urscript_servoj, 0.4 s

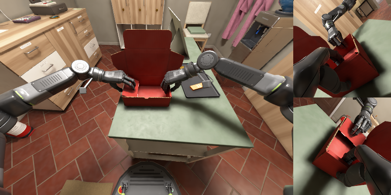R joints 97 47 -86 95 115 -57 -50, 522 -111 51, 10 11 -99, 2 99 12, 5, tips 14 34 123, 23 53 125, 6 53 125, -10 43 56, -22 41 51. L joints 86 51 -80 91 140 -51 -77, 527 103 59, 11 -48 -87, 3 88 -48, 49, tips 15 -14 125, 24 -79 126, 6 -79 125, -10 -42 62, -22 -40 60. Torso joints 169. Base. Head 0 41. Camera 164 0 443, 62 0 -78, 1 -100 0
servoj([1.6851, 0.8184, -1.4926, 1.6598, 2.0139, -0.9892, -0.8787]) # right
rq_move(243) # right
set_thumb([0.014, 0.034, 0.123]) # right
set_index([0.023, 0.053, 0.125]) # right
set_middle([0.006, 0.053, 0.125]) # right
set_ring([-0.010, 0.043, 0.056]) # right
set_little([-0.022, 0.041, 0.051]) # right
servoj([1.5021, 0.8838, -1.3906, 1.5798, 2.4461, -0.8861, -1.3377]) # left
rq_move(124) # left
set_thumb([0.015, -0.014, 0.125]) # left
set_index([0.024, -0.079, 0.126]) # left
set_middle([0.006, -0.079, 0.125]) # left
set_ring([-0.010, -0.042, 0.062]) # left
set_little([-0.022, -0.040, 0.060]) # left
set_torso([0.169])
set_base([0.000, 0.000, 0.0000])
set_head([0.0052, 0.7158])

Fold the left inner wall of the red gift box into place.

servoj([1.6838, 0.8195, -1.4937, 1.6601, 2.0147, -0.9918, -0.8799]) # right
rq_move(255) # right
set_thumb([0.017, 0.046, 0.120]) # right
set_index([0.023, 0.046, 0.123]) # right
set_middle([0.005, 0.046, 0.122]) # right
set_ring([-0.010, 0.042, 0.056]) # right
set_little([-0.022, 0.042, 0.051]) # right
servoj([1.6229, 0.8341, -1.5104, 1.5994, 2.2623, -0.8948, -1.1397]) # left
rq_move(128) # left
set_thumb([0.015, -0.014, 0.124]) # left
set_index([0.024, -0.077, 0.126]) # left
set_ring([-0.010, -0.039, 0.068]) # left
set_torso([0.168])
set_base([0.000, 0.000, -0.0004])
set_head([0.0032, 0.7169])
